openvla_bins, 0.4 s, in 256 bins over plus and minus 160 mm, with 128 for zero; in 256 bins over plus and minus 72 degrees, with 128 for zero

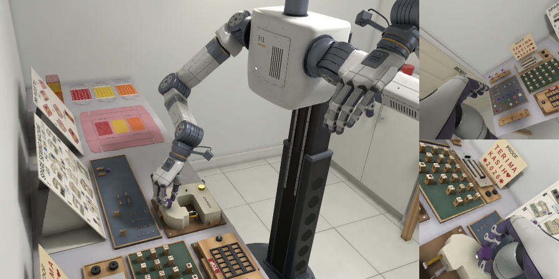R -132 193 1259, -4 88 48, -67 33 -67, 20, tips 15 28 124, 24 63 126, 7 64 126, -10 40 66, -21 39 59. L 277 -43 781, -4 88 48, 85 -22 48, 96, tips 15 12 123, 21 -106 124, 4 -106 125, -13 -107 122, -28 -104 102. Base. Camera 859, 4 -88 -48

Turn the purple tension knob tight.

128 128 128 128 133 131 9 129 136 126 127 127 127 127 128 127 128 128 126 129 129 127 128 128 128 128 128 128 255 128 128 128 128 128 128 128 128 128 128 128 128 128 128 128 128 128 128
